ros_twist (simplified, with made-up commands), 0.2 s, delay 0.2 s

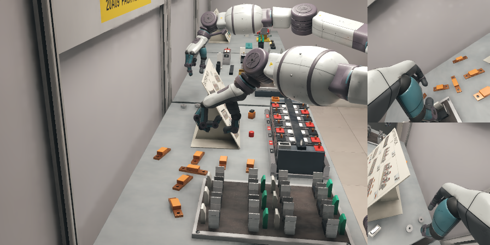R 927 -498 168, -2 1 -100, 67 75 0, 29, tips 22 23 153, 22 92 155, 9 54 93. L 775 307 172, 4 0 -100, -100 1 -4, 22, tips 25 -28 133, 25 -88 135, 8 -55 93. Base. Camera 709 1514 660, 13 -93 -35, -99 -14 0

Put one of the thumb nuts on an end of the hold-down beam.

right_twist: {linear: {x: 0.004, y: -0.006, z: -0.174}, angular: {x: 0.00, y: 0.01, z: -0.02}}
right_gripper: {position: 0.029}
right_thumb: {thumb_x: 0.000, thumb_y: 0.000, thumb_z: 0.000}
right_index: {index_x: 0.000, index_y: 0.000, index_z: 0.000}
right_middle: {middle_x: 0.000, middle_y: 0.000, middle_z: 0.000}
left_twist: {linear: {x: 0.000, y: 0.000, z: 0.000}, angular: {x: 0.00, y: 0.00, z: 0.00}}
left_gripper: {position: 0.022}
left_thumb: {thumb_x: 0.000, thumb_y: 0.000, thumb_z: 0.000}
left_index: {index_x: 0.000, index_y: 0.000, index_z: 0.000}
left_middle: {middle_x: 0.000, middle_y: 0.000, middle_z: 0.000}
cmd_vel: {linear: {x: 0.000, y: 0.000}, angular: {z: 0.00}}
